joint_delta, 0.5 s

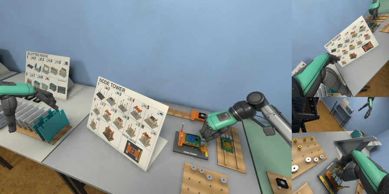R joints 39 38 -27 76 87 -91 -84, 492 -222 128, 6 10 -99, -15 99 9, 2, tips 15 38 125, 24 55 125, 6 55 125, -10 42 58, -21 41 52. L joints 54 109 -50 122 110 -50 -14, 383 372 313, 0 0 -100, -88 48 0, 96, tips 15 12 123, 21 -106 124, 4 -106 125, -13 -107 122, -28 -104 102. Torso joints 339. Base. Head 5 34. Camera 107 8 611, 80 7 -59, 9 -100 0

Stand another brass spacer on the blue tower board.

R484482490457485528455498t500508498i499496499m500496499r500499500l500500500 B500500500
